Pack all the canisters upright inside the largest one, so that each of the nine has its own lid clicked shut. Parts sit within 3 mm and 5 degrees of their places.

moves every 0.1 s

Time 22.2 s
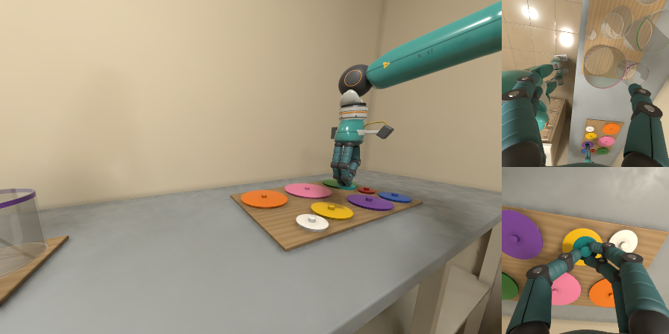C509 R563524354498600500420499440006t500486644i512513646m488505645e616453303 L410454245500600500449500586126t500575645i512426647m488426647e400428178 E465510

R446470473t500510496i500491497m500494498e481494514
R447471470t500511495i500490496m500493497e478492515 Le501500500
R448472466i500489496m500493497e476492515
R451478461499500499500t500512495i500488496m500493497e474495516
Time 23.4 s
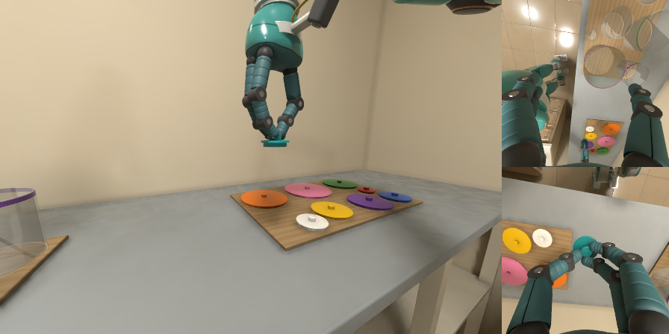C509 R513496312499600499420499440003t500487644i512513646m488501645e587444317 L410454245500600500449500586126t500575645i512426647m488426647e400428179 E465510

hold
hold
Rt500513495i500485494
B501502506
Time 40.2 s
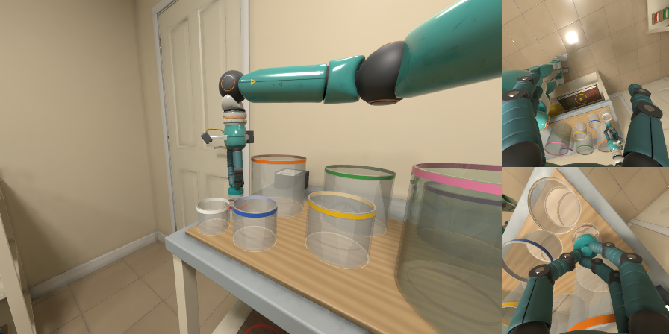C509 R495528357500600500480500598001t500488645i512513647m488497643e563474327 L410454245500600500449500586126t500575645i512426647m488426647e400428178 E465510

R501502501
R501503501
R500505501
R500508500
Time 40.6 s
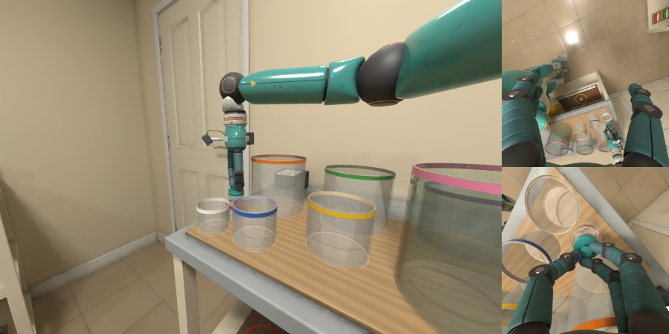C509 R495530357500600500480500598001t500488645i512513647m488497643e563475327 L410454245500600500449500586126t500575645i512426647m488426647e400428178 E465510

R500512500
R500516500
R500518500
R500515499
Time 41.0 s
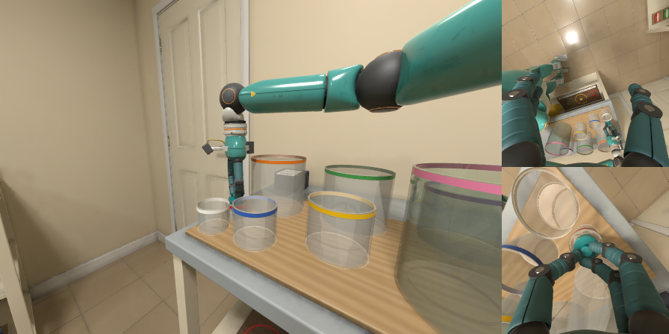C509 R495536357500600500480500598001t500488645i512513647m488497643e563478327 L410454245500600500449500586126t500575645i512426647m488426647e400428178 E465510

R500510499
R500505500
hold
R500500500
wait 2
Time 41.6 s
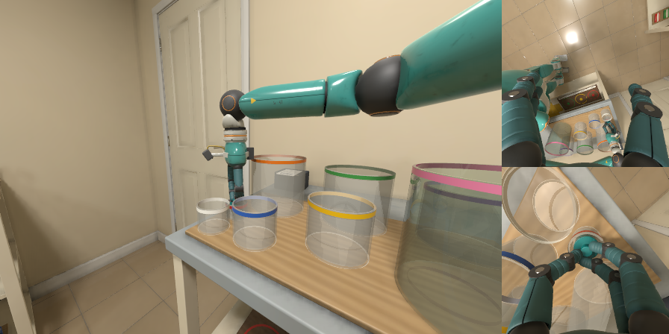C509 R495539357500600500480500598001t500488645i512513647m488497643e563479327 L410454245500600500449500586126t500575645i512426647m488426647e400428178 E465510

hold
R501501500501501500500
R501502500
R500503500500500500500
R500503500
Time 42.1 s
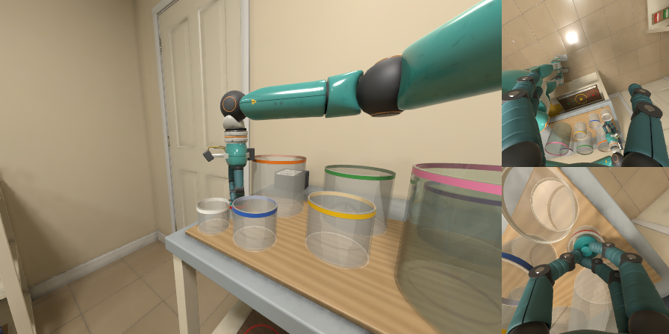C509 R495539357500600501481499598001t500488645i512513647m488497643e564480327 L410454245500600500449500586126t500575645i512426647m488426647e400428178 E465510

R500503500
R500502500
hold
hold
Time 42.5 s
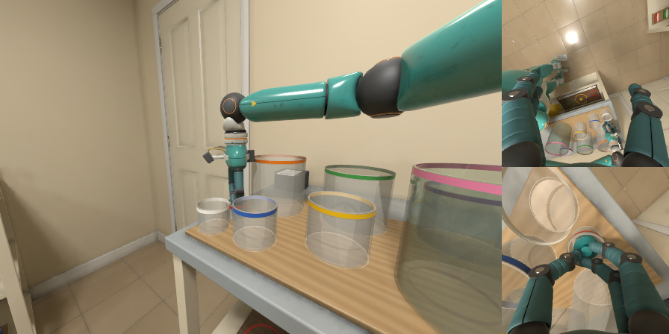C509 R495540357500600501480499598001t500488645i512513647m488497643e564480327 L410454245500600500449500586126t500575645i512426647m488426647e400428178 E465510

hold
Rt500504498i500493497
Rt500500501i500499500
Rt500499500i500502500m500502500
Rt500498500i500503500m500503500
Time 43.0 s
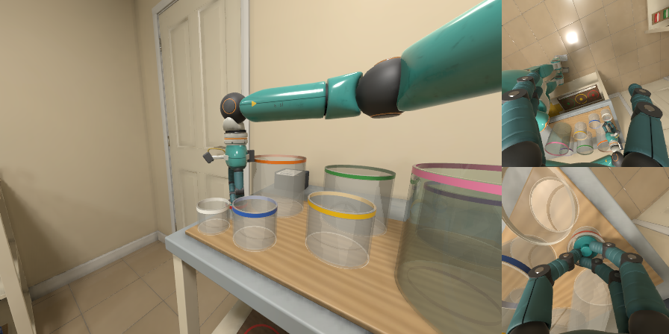C509 R495540357500600501480499598003t500486646i512514647m488497643e564480327 L410454245500600500449500586126t500575645i512426647m488426647e400428178 E465510

Rt500497499i500504499m500505500
Rt500496500i500504500
Rt500496500
Ri500504501
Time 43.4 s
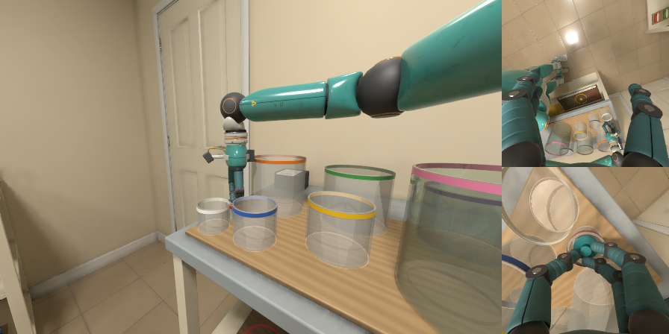C509 R495540357500600501480499598008t500484644i512516646m488502643e564480327 L410454245500600500449500586126t500575645i512426647m488426647e400428178 E465510

R500500500t500496500i500505501
R500498500
R500492500t500495501i500506501
R500484500
R500476500t500500501i500501501m500504501
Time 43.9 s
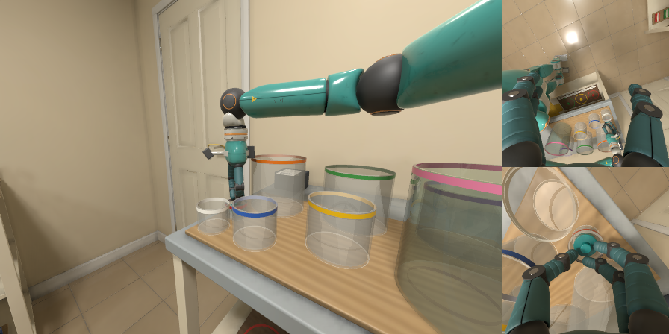C509 R495537357500600501480499598014t500480645i512521647m488502643e564478327 L410454245500600500449500586126t500575645i512426647m488426647e400428178 E465510

R500471500t500503500i500496500m500510502
R500473500t500503500i500495500m500511503
R500480500m500509502
R500489500m500506502
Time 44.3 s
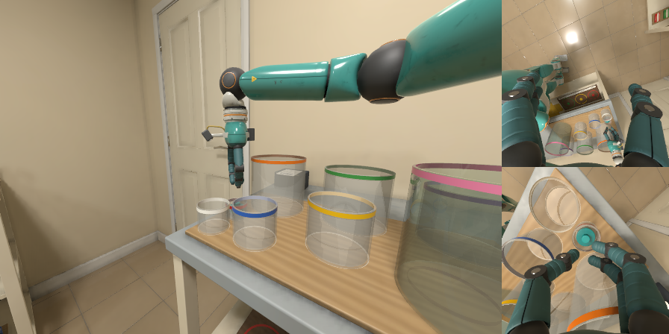C509 R495526357500600501480499598015t500483645i512517647m488512645e564473327 L410454245500600500449500586126t500575645i512426647m488426647e400428178 E465510

hold
hold
hold
R501491500t500497500i500503499m500504500
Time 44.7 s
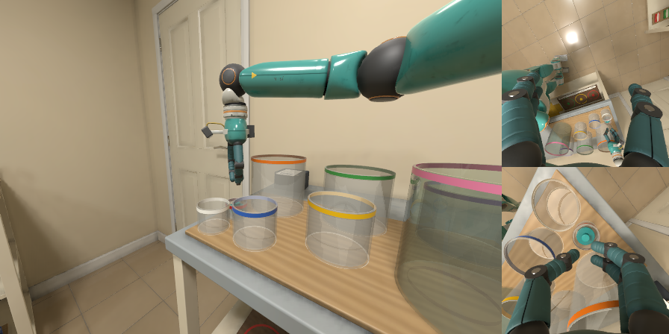C509 R495525357500600501480499598016t500483645i512516647m488515646e564473327 L410454245500600500449500586126t500575645i512426647m488426647e400428178 E465510

R502480500i500503500
R503465500
R505456500500501500500
R511457499500502500500
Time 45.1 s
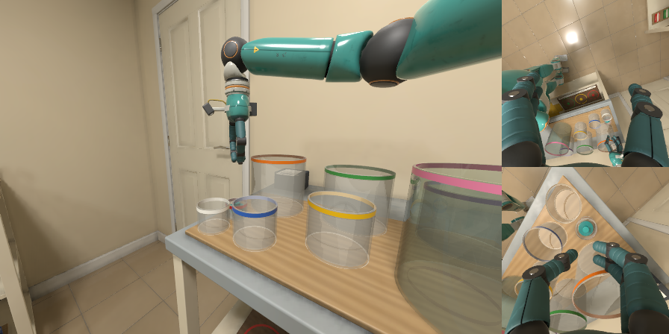C509 R497511357500600501481499598022t500480645i512519647m488519646e564467327 L410454245500600500449500586126t500575645i512426647m488426647e400428178 E465510

R520466498500503500500
R536480497500506500500
R551490495500508500500
R563496494500510500500
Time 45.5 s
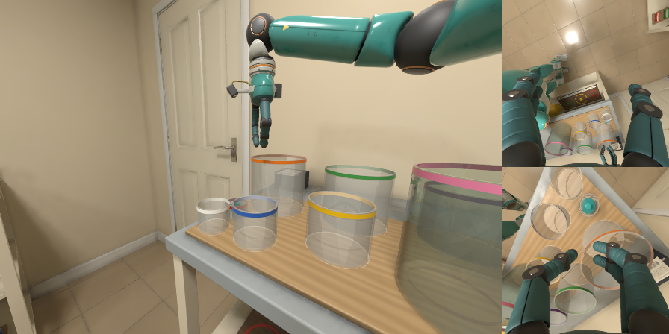C509 R515501355500600501491499600022t500480645i512519647m488519646e577462325 L410454245500600500449500586126t500575645i512426647m488426647e400428178 E465510

R567498493500510500500
R567497492500510500500
R567498492499510499500
R566499493499510499500
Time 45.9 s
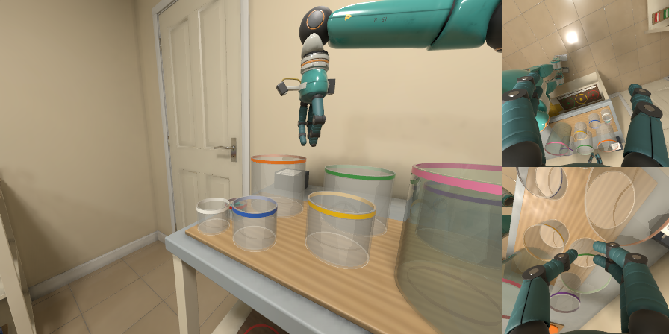C509 R540500352500600502504498600022t500480645i512519647m488519646e603458315 L410454245500600500449500586126t500575645i512426647m488426647e400428178 E465510

R566501493499510500500
R567503492500510500500
R567505492500510500500
R566507492500510500500
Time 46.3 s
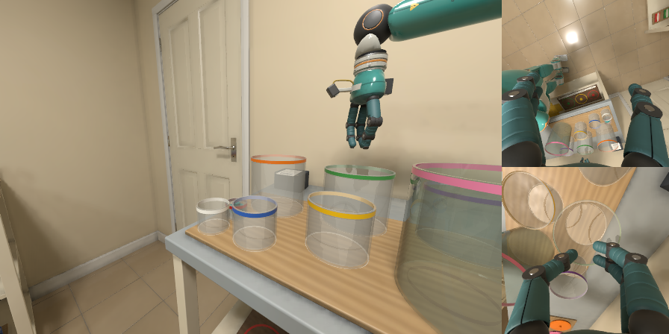C509 R572502349500600502521498598022t500480645i512519647m488519646e622450296 L410454245500600500449500586126t500575645i512426647m488426647e400428178 E465510

R566508492500510499500e523481457
R566508492500510499500
R566508492500510500500
R566509491500510500500
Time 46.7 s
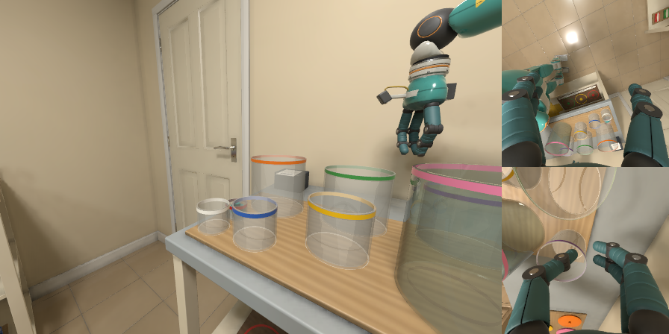C509 R601506345500600502535498594022t500480645i512519647m488519646e630442278 L410454245500600500449500586126t500575645i512426647m488426647e400428178 E465510

R565510491500510500500
R565511491500510499500
R566512491500510499500e505499484
R564514492500510500500e505503489
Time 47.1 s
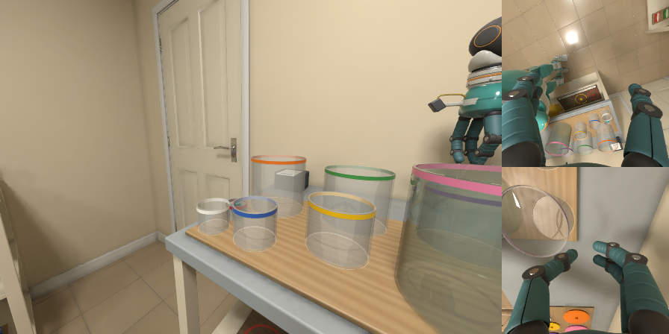C509 R630511341500600501549499587022t500480645i512519647m488519646e633439268 L410454245500600500449500586126t500575645i512426647m488426647e400428178 E465510

R563518492500510500500
R561522491500509499500
R557525492500509499500
R550523493500508499500
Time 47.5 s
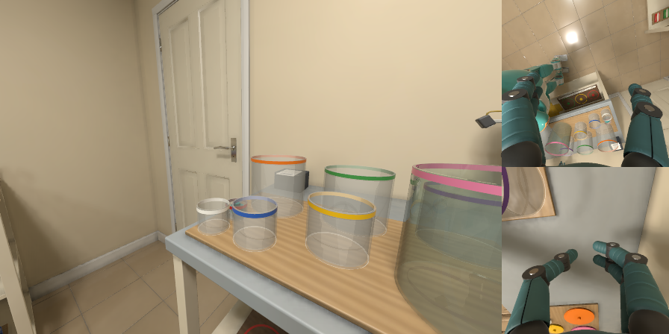C509 R655521338501600501561499579022t500480645i512519647m488519646e634442268 L410454245500600500449500586126t500575645i512426647m488426647e400428178 E465510

R540519495500506499500
R528514496500504499500
R518509497500503499500
R509504499
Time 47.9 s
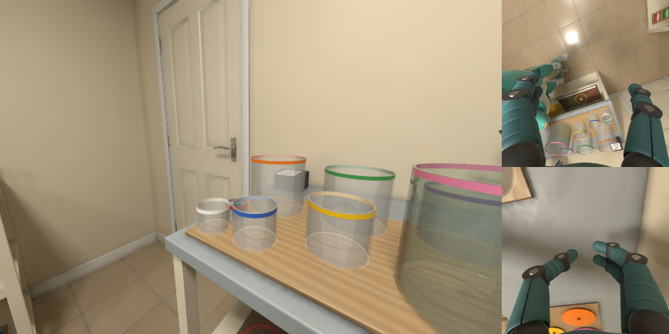C509 R666526336501600501565499576022t500480645i512519647m488519646e634445272 L410454245500600500449500586126t500575645i512426647m488426647e400428178 E465510

hold
hold
hold
B497498498
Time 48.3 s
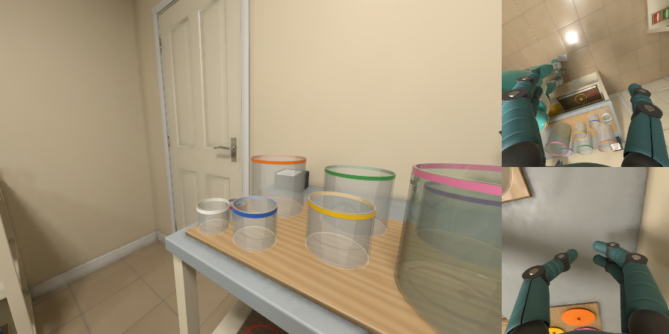C509 R667526337502600501565498576022t500480645i512519647m488519646e634445273 L410454245500600500449500586126t500575645i512426647m488426647e400428178 E465510

B489494492
B477489483
B464483475
R504501497501500501500 B454478468
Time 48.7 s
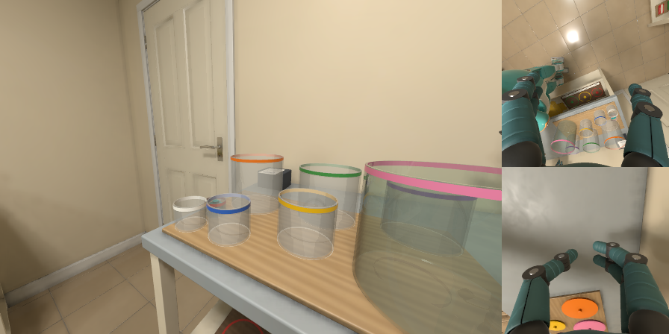C509 R667526336502600501565498576022t500480645i512519647m488519646e635445272 L409454245500600500450500586126t500575645i512426647m488426647e401428178 E465510

B448475463
B444474460
B444474460
B447475462
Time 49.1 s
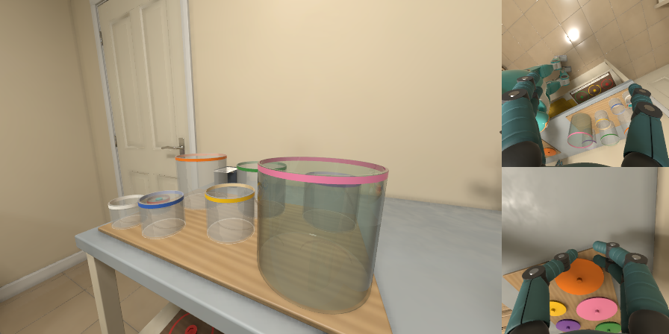C509 R666527336501600501565498576022t500480645i512519647m488519646e630445275 L410454245500600500449500586126t500575645i512426647m488426647e397428178 E465510

B453477466
B461481472
B471486479
B483492487
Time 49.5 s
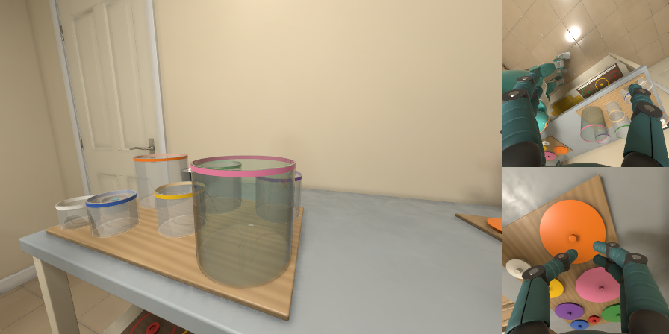C509 R666527337501600502565498576022t500480645i512519647m488519646e632445274 L410454245499600500449499586126t500575645i512426647m488426647e398428179 E465510

B494497495
B496496495
B490490490
B481482483
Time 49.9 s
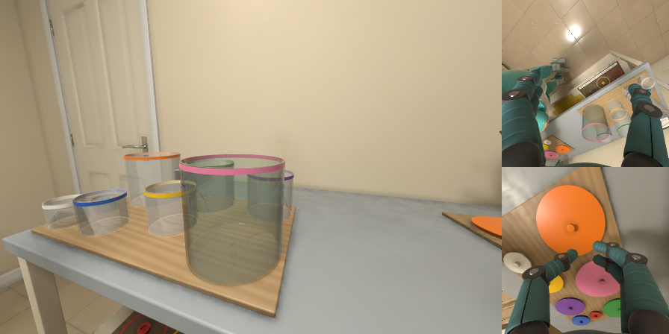C509 R667526336502600501565498576022t500480645i512519647m488519646e636445272 L409455245500600500449500586126t500575645i512426647m488426647e401428178 E465510

B473476478
B468472473
B464468469
B462467467
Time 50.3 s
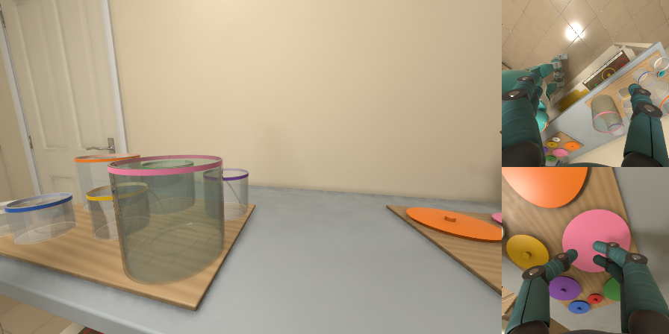C509 R667526336501600501565498576022t500480645i512519647m488519646e634445272 L410454245500600500449500586126t500575645i512426647m488426647e400428178 E465510

B461466466
B462467467
B464469469
B468472471
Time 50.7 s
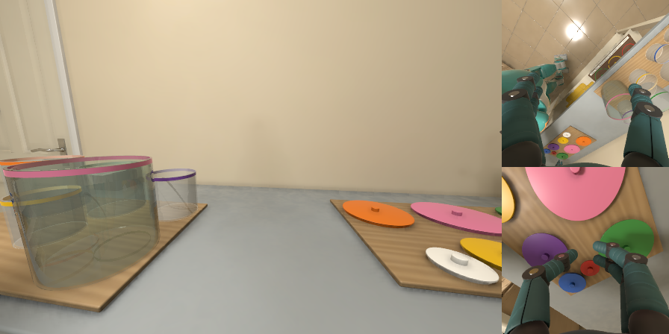C509 R666527336501600502565498576022t500480645i512519647m488519646e631445274 L410454245499600500449500586126t500575645i512426647m488426647e397428177 E465510

B472475475
B478480480
B485486486
B492493493
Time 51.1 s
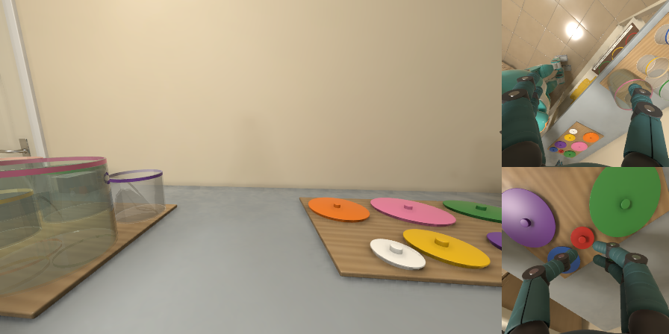C509 R666527337501600502565498576022t500480645i512519647m488519646e633445273 L410454245499600500449499586126t500575645i512426647m488426647e398428178 E465510

hold
hold
hold
hold
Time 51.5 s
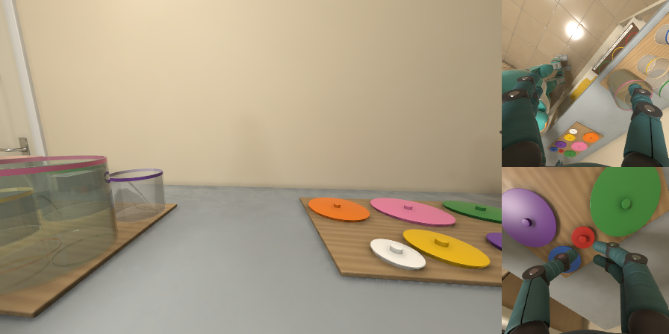C509 R666526336501600501565498576022t500480645i512519647m488519646e634445272 L410454245500600500449500586126t500575645i512426647m488426647e400428178 E465510

hold
hold
hold
hold
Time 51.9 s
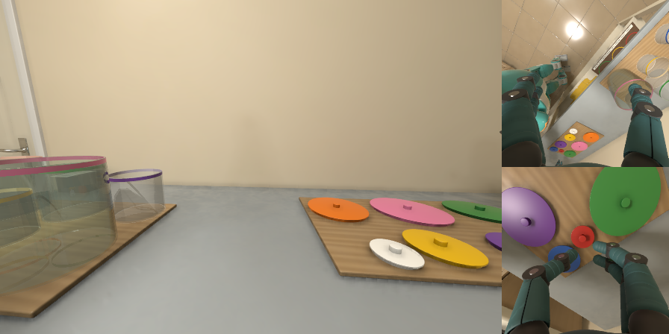C509 R666526336501600501565498576022t500480645i512519647m488519646e634445272 L410454245500600500449500586126t500575645i512426647m488426647e400428178 E465510

hold
hold
R500502500500507500500
R500505499500515500500
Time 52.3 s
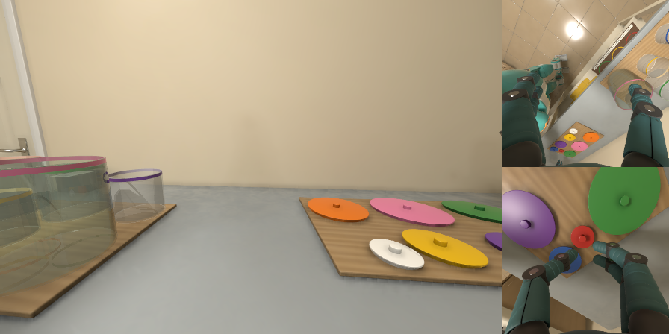C509 R666527336501600501570498571022t500480645i512519647m488519646e634445272 L410454245500600500449500586126t500575645i512426647m488426647e400428178 E465510

R499510498500525499500
R499513498500535499500
R499515498500541500500
R499516498500542500500
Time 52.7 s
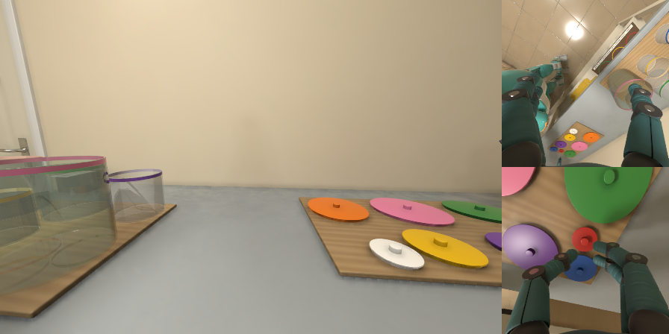C509 R666533336502600500597498526022t500480645i512519647m488519646e633445275 L410454245500600500449500586126t500575645i512426647m488426647e400428178 E465510

R499519498500538499500
R500521498500530499500
R500520499500518500500
R500515500500508500500
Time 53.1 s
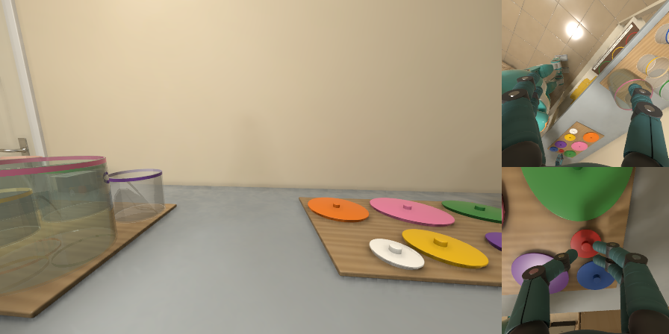C509 R666540335502600499600498490022t500480645i512519647m488519646e632446279 L410454245500600500449500586126t500575645i512426647m488426647e400428178 E465510

R500509500
hold
hold
R500500500
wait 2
R500501499
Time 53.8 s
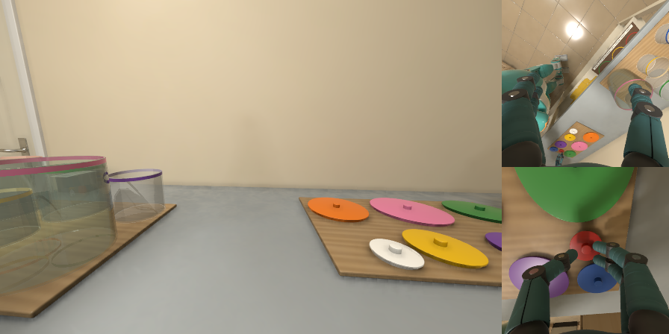C509 R666543335502600499599498488022t500480645i512519647m488519646e631447280 L410454245500600500449500586126t500575645i512426647m488426647e400428178 E465510

R499503498
R499504498
R500505499
R500506500
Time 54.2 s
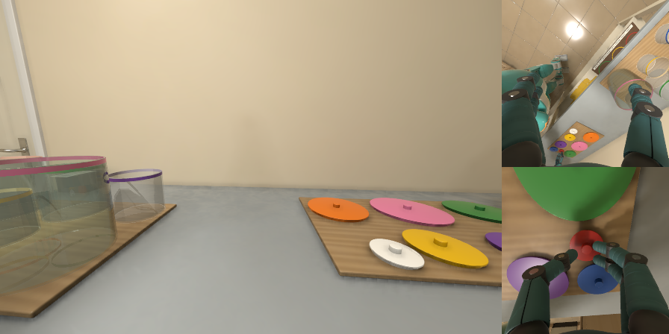C509 R666544334502600499599498488022t500480645i512519647m488519646e631447280 L410454245500600500449500586126t500575645i512426647m488426647e400428178 E465510

R500506500
R500505500
R500505500
R501504500
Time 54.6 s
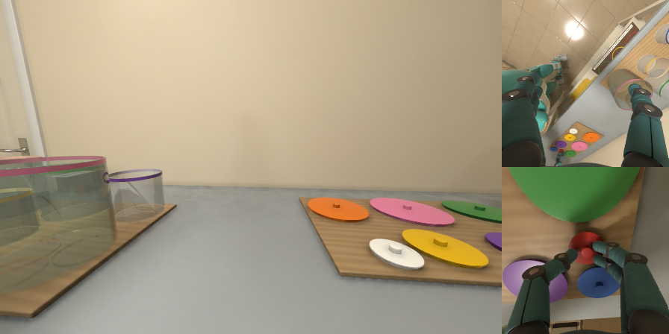C509 R666547335502600499599498488022t500480645i512519647m488519646e631448282 L410454245500600500449500586126t500575645i512426647m488426647e400428178 E465510

hold
R500503500
hold
Rt500500501
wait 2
Rt500504500i500495500m500495500
Rt500505500
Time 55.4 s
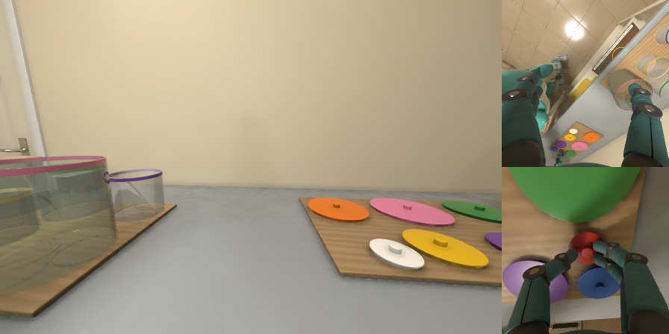C509 R666547335501600500599499488021t500481645i512519647m488518646e631448282 L410454245500600500449500586126t500575645i512426647m488426647e400428178 E465510

Ri500494500
R501503500500500499500t500505500i500494500m500495500
Rt500505500i500499500m500495500
Rt500505500m500495500
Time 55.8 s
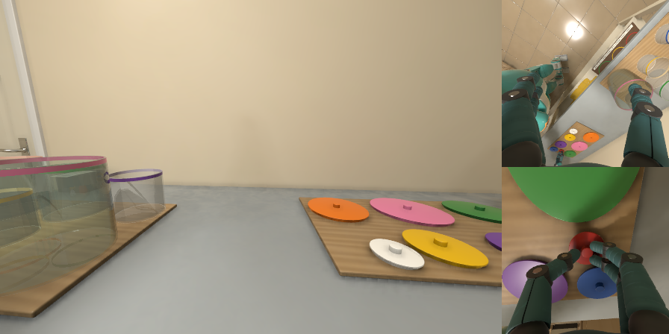C509 R666547335502600500599498488012t500484646i512515647m488513647e631448282 L410454245500600500449500586126t500575645i512426647m488426647e400428178 E465510

Rt500506500m500499500
Rt500505500
Rt500504498i500493498m500494498
Rt500508496i500488496m500489496
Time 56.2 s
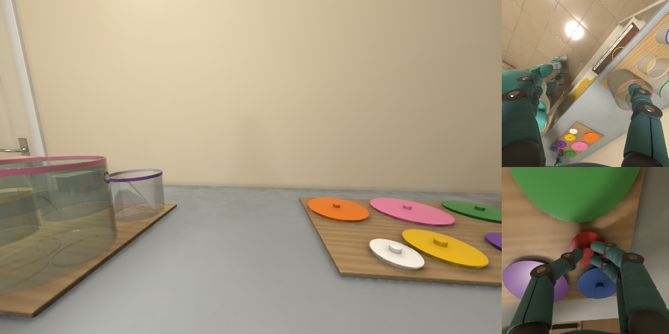C509 R666547335502600500599498488009t500488646i512515647m488512647e631448282 L410454245500600500449500586126t500575645i512426647m488426647e400428178 E465510

Rt500513493i500485494m500485494
hold
R500501500m500488495
R500499500t500513494
R498492500
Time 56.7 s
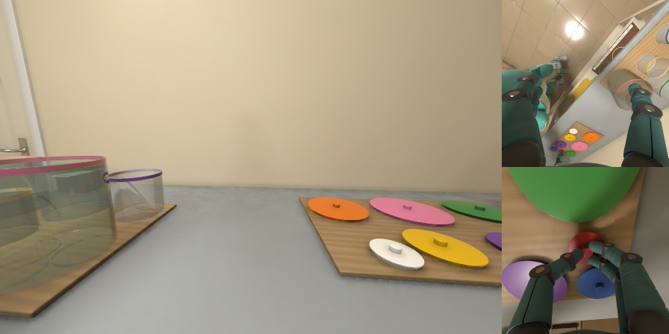C509 R666547335502600500599498488006t500489645i512513646m488510646e631448281 L410454245500600500449500586126t500575645i512426647m488426647e400428178 E465510

R495482501
R484477502e503490484
R467477505500501500500
R451480508500502500500
